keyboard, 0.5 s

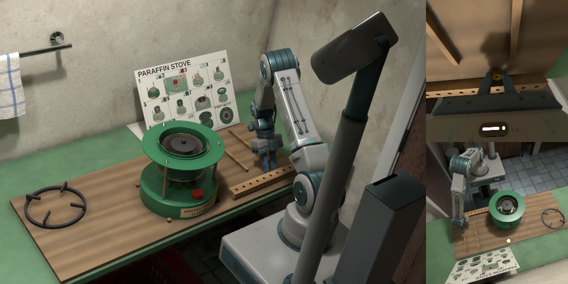R 351 1219 1576, 25 90 -36, 81 0 58, 24. Base. Camera 1253, 7 58 81, 99 -12 0

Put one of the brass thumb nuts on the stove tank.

> a41 r53 s4 i3 q29 j11 x4
